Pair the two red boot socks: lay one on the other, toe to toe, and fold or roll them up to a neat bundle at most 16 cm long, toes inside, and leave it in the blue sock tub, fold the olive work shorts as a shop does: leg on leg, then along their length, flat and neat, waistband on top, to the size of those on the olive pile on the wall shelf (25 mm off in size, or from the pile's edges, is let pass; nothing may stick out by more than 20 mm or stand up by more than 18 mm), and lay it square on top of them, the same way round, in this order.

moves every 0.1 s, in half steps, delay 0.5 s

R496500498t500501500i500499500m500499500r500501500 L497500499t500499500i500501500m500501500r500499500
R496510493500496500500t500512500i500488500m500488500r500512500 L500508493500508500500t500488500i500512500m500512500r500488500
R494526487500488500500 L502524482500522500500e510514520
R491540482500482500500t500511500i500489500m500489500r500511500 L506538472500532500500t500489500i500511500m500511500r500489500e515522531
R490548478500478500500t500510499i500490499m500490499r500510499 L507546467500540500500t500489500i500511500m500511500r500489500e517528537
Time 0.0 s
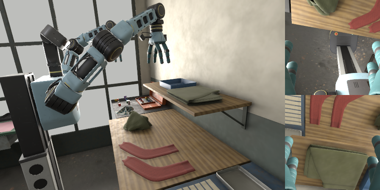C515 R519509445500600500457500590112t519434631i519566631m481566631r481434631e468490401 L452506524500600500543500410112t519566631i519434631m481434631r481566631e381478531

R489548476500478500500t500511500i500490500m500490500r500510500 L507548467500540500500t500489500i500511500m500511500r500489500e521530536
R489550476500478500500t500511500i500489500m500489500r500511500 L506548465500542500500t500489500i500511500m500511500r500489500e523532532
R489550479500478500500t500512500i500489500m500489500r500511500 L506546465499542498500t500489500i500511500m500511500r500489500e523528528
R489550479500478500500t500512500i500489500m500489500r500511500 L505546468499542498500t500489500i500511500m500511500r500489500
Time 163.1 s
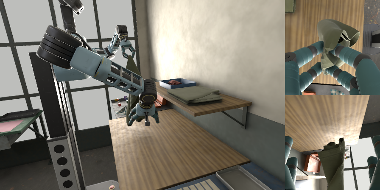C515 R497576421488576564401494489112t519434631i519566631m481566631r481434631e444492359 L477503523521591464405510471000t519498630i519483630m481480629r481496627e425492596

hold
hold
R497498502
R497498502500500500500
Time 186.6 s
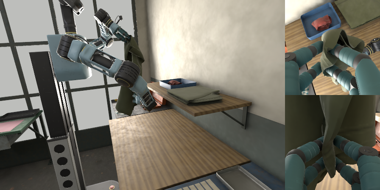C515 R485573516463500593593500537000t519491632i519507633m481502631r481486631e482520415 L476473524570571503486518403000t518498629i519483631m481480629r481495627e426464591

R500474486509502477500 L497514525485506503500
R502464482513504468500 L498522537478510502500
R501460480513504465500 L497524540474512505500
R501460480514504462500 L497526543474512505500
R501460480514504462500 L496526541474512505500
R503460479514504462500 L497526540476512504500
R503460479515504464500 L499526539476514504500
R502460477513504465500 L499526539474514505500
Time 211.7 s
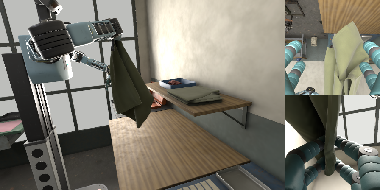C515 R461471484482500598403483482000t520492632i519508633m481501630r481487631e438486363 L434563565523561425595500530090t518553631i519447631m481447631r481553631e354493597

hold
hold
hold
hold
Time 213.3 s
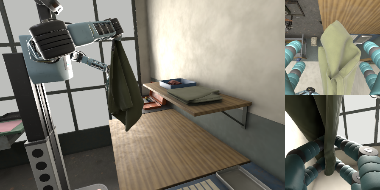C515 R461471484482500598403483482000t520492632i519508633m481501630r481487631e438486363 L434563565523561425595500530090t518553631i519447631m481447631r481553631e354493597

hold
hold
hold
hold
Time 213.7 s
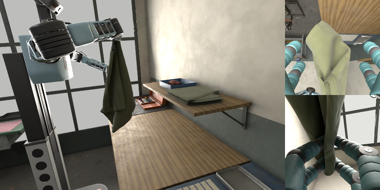C515 R461471484482500598403483482000t520492632i519508633m481501630r481487631e438486363 L434563565523562425595500530090t518553631i519447631m481447631r481553631e354493597

hold
hold
hold
hold
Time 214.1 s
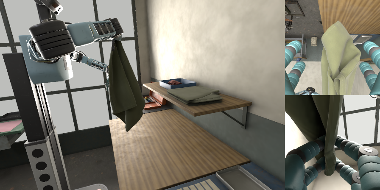C515 R461471484482500598403483482000t520492632i519508633m481501630r481487631e438486363 L434563565523561425595500530090t518553631i519447631m481447631r481553631e354493597

hold
hold
hold
hold
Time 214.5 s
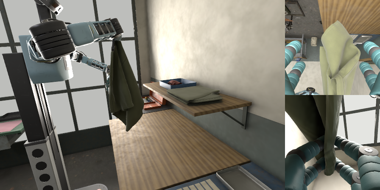C515 R461471484482500598403483482000t520492632i519508633m481501630r481487631e438486363 L434563565523562425595500530090t518553631i519447631m481447631r481553631e354493597

hold
hold
hold
hold
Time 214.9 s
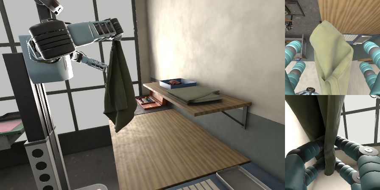C515 R461471484482500598403483482000t520492632i519508633m481501630r481487631e438486363 L434563565523562425595500530090t518553631i519447631m481447631r481553631e354493597

hold
hold
hold
hold
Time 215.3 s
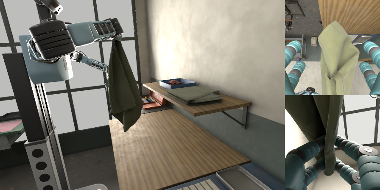C515 R461471484482500598403483482000t520492632i519508633m481501630r481487631e438486363 L434563565523562425595500530090t518553631i519447631m481447631r481553631e354493597

L497500499502502499500
L499506503507504493500
L500518507515510486500
L503532515526520474500
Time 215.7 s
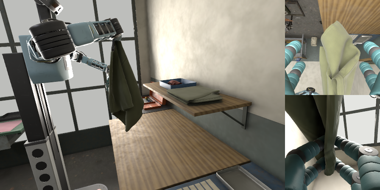C515 R461471484482500598403483482000t520492632i519508633m481501630r481487631e438486363 L434563565523561425595500530090t518553631i519447631m481447631r481553631e354493597

L502544522537530464500
L505554530548540452500
L507560541558552443500
L512566547568564437500
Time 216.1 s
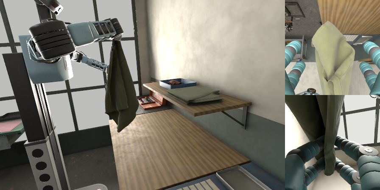C515 R461471484482500598403483482000t520492632i519508633m481501630r481487631e438486363 L434563566524562426596498529090t518553631i519447631m481447631r481553631e354493597

L513566553577578431500
L519566559586592427500
L525560560596606424500
L532552560604620421500
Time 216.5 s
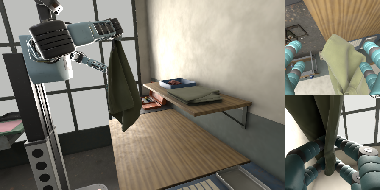C515 R461471484482500598403483482000t520492632i519508633m481501630r481487631e438486363 L435571570525572435596474509090t518553631i519447631m481447631r481553631e354494597

L539540556612632423500
L545526547617644424500
L550514532624652427500
L550502515630656428500
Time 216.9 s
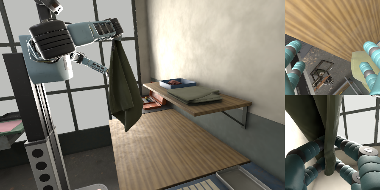C515 R461471484482500598403483482000t520492632i519508633m481501630r481487631e438486363 L438582580532584457571449452090t518553631i519447631m481447631r481553631e355496597

L550492496633658430500
L546484475636658431500
L539478453637656432500
L530476433636652431500
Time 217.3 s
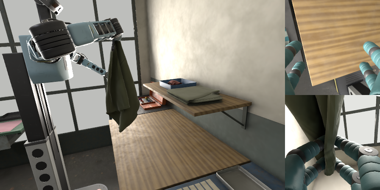C515 R461471484482500598403483482000t520492632i519508633m481501630r481487631e438486363 L445589589547586482493483402090t518553631i519447631m481447631r481553631e356498597

L518472417632646428500e497524495
L504476407626636426500e497522495
L491476401617628424500
L479480397609618425500
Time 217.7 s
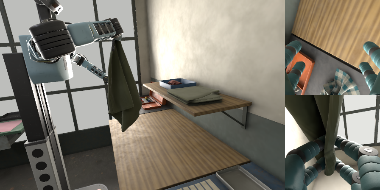C515 R461471484482500598403483482000t520492632i519508633m481501630r481487631e438486363 L454588589569572491431560460090t518553631i519447631m481447631r481553631e357500597

L468484399598606427500
L460490405586596430500
L456492414572584434500
L457494426559572440500
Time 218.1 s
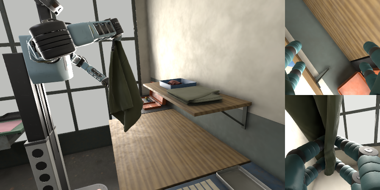C515 R461471484482500598403483482000t520492632i519508633m481501630r481487631e438486363 L458584576581554475471573562090t518553631i519447631m481447631r481553631e356503596

L458496439546560449500
L464498452536548460500
L471498466525534472500
L481498479515520483500
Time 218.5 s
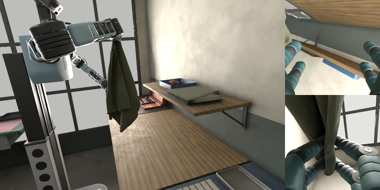C515 R461471484482500598403483482000t520492632i519508633m481501630r481487631e438486363 L453581559578541452541525588090t518553631i519447631m481447631r481553631e356506596

L491500489506510491500
hold
hold
L497498499
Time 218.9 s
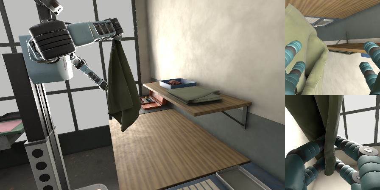C515 R461471484482500598403483482000t520492632i519508633m481501630r481487631e438486363 L447580549569535437570487570090t518553631i519447631m481447631r481553631e355507595

hold
hold
hold
L500488493490504492500t500490500i500510500m500510500r500495500
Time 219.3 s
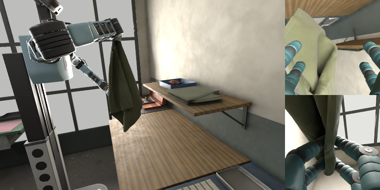C515 R461471484482500598403483482000t520492632i519508633m481501630r481487631e438486363 L445580547567534434574480565090t518553631i519447631m481447631r481553631e355508595

L502476484480510484500
L503468479473514477500t500495500i500505500m500504500r500495500
L505464475469514475500t500497500i500504500m500504500r500495500
L505462475471514474500r500495500
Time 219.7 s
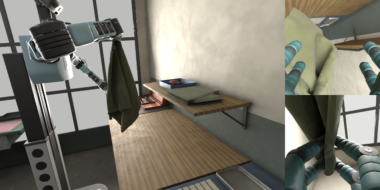C515 R461471484482500598403483482000t520492632i519508633m481501630r481487631e438486363 L445580547567534434574480565090t518553631i519447631m481447631r481553631e355507595

L505462475469514475500t501500500m500501500r500498500
L504462473469514475500t500494500i500511500m500510500r500490501
L505464475469514475500t500500499i500501500m500501500r500499500e530538483
L505464475471514474500t500493500i500510500m500510500r500489500
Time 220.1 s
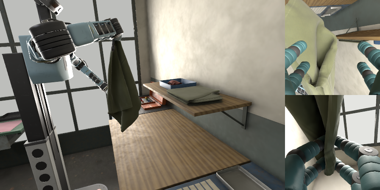C515 R461471484482500598403483482000t520492632i519508633m481501630r481487631e438486363 L446577545566522428575481563074t518545631i519455631m481454631r481549631e356510594

L505464475471516474500t500502500i500496500m500497500r500501500
L504464473469516475500
L504462473469516475500r500504500
L506462472469514475500
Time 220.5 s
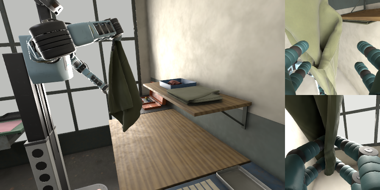C515 R461471484482500598403483482000t520492632i519508633m481501630r481487631e438486363 L447570541561499421577480560066t519542632i519460631m481459631r481543631e359516592

L505464475472514475500
L504474481478510481500
hold
hold
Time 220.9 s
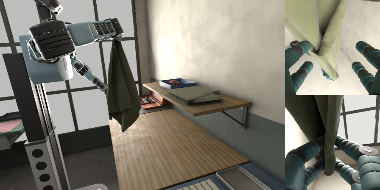C515 R461471484482500598403483482000t520492632i519508633m481501630r481487631e438486363 L448564537552477418580479557067t518542631i519459631m481459632r481541632e364522589

hold
hold
hold
hold
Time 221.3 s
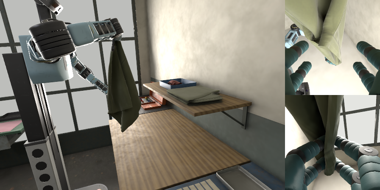C515 R461471484482500598403483482000t520492632i519508633m481501630r481487631e438486363 L449558533542459419581477554070t518543631i519457631m481457631r481542631e369528584

hold
hold
hold
hold
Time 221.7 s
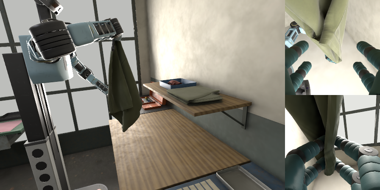C515 R461471484482500598403483482000t520492632i519508633m481501630r481487631e438486363 L449558533542458420581477554070t518543631i519457631m481457631r481542631e370529584

hold
hold
hold
hold
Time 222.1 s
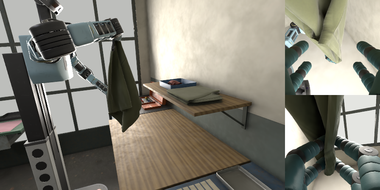C515 R461471484482500598403483482000t520492632i519508633m481501630r481487631e438486363 L449558533542458420581477554070t518543631i519457631m481457631r481542631e370529584

hold
hold
hold
hold
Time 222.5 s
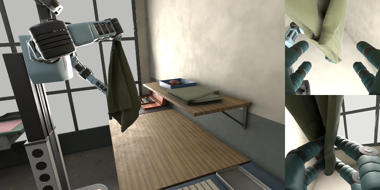C515 R461471484482500598403483482000t520492632i519508633m481501630r481487631e438486363 L449558533542458420581477554070t518543631i519457631m481457631r481542631e370529584

hold
hold
hold
hold
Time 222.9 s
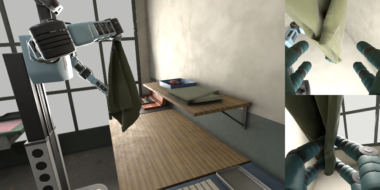C515 R461471484482500598403483482000t520492632i519508633m481501630r481487631e438486363 L449558533542458420581477554070t518543631i519457631m481457631r481542631e370529584

hold
hold
hold
hold
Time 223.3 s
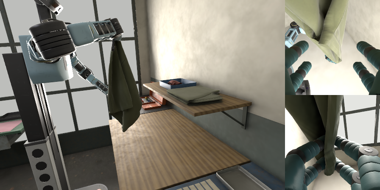C515 R461471484482500598403483482000t520492632i519508633m481501630r481487631e438486363 L449558533542458420581477554070t518543631i519457631m481457631r481542631e370529584

hold
hold
hold
hold
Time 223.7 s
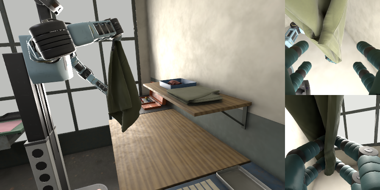C515 R461471484482500598403483482000t520492632i519508633m481501630r481487631e438486363 L449558533542458420581477554070t518543631i519457631m481457631r481542631e370529584

hold
hold
hold
hold
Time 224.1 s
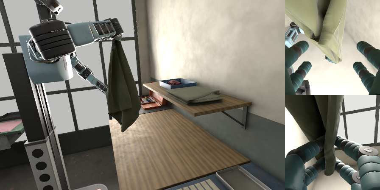C515 R461471484482500598403483482000t520492632i519508633m481501630r481487631e438486363 L449558533542458420581477554070t518543631i519457631m481457631r481542631e370529584

hold
L505492492504504488500t500498500i500502500m500502500r500498500
L512486482509508477500t500496500i500505500m500504500r500496500
L518478476512510466500
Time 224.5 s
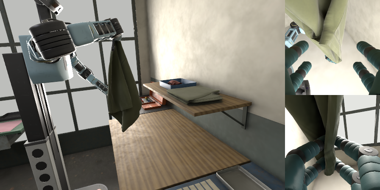C515 R461471484482500598403483482000t520492632i519508633m481501630r481487631e438486363 L449558533542458420581477554070t518543631i519457631m481457631r481542631e370529584

L521476474512510464500t500496500i500505500m500504500r500496500
L521476474512512464500t500496500i500505500m500504500r500496500
L523476476514512462500t500499500i500502500m500501500r500499500
L523476476514512462500t500493499i500511499m500511499r500489499
L521476474514512462500t500498500i500501500m500502500r500498500
